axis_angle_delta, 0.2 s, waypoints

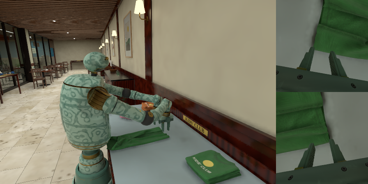R 575 -83 70, -1 0 -100, 100 0 -1, 37. L 575 63 67, 0 1 -100, -100 1 0, 38. Base. Camera -28 -1114 659, 34 91 -23, 94 -35 -3

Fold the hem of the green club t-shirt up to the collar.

right position: 0.4 0.1 -2.0; rotation: 0.22 0.98 0.00 1.5
left position: 0.5 -0.5 -1.8; rotation: -0.05 0.61 -0.79 1.9
base: 0.0 0.0 0.0
